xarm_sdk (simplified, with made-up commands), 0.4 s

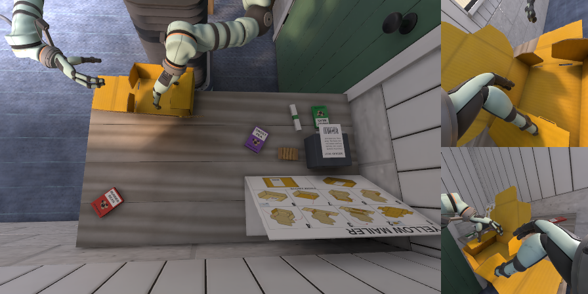R 440 -183 868, -19 90 -39, 95 27 16, 70, tips 13 -2 104, 18 80 105, 4 81 105. L 497 22 833, -3 3 -100, -77 63 5, 81, tips 15 10 103, 18 -88 105, 4 -90 105. Base. Camera 814 144 1500, -20 7 -98, 1 100 7
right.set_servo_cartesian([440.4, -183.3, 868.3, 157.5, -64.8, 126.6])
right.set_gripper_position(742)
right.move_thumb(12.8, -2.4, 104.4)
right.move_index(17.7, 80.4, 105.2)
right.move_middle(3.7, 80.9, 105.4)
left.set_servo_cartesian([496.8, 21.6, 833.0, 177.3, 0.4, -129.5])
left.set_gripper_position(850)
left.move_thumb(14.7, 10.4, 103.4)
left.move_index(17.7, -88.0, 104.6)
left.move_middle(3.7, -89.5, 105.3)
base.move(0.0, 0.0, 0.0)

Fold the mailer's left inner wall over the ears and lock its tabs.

right.set_servo_cartesian([467.3, -157.4, 886.0, 192.1, -74.7, 86.0])
right.set_gripper_position(745)
right.move_thumb(12.2, -2.2, 104.7)
right.move_index(18.1, 81.2, 105.6)
right.move_middle(3.2, 81.2, 105.3)
left.set_servo_cartesian([492.7, 16.1, 826.4, 178.8, 0.3, -138.4])
left.set_gripper_position(753)
left.move_thumb(15.7, -10.6, 107.4)
left.move_index(17.7, -88.3, 104.6)
left.move_middle(3.8, -89.6, 105.0)
